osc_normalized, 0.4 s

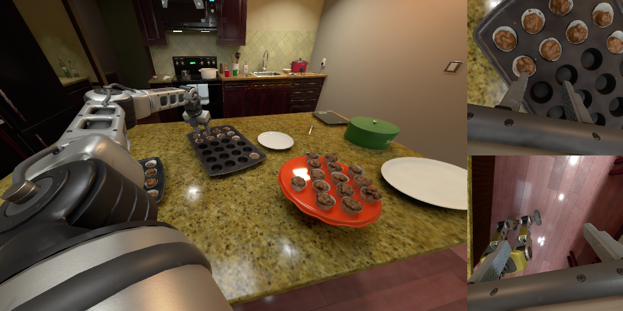R 300 -355 397, 0 0 -100, 0 -100 0, 110. L 433 688 91, 31 18 -93, 51 -86 0, 50. Base. Head 49 35. Camera 97 67 441, 53 62 -58, 76 -65 0

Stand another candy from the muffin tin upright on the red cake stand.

[0.000, 0.000, 0.000, 0.000, 0.000, 0.000, -1.00, -0.011, 0.265, -0.134, 0.004, -0.008, 0.000, 0.09, 0.000, 0.000, 0.000, 0.000, 0.000]
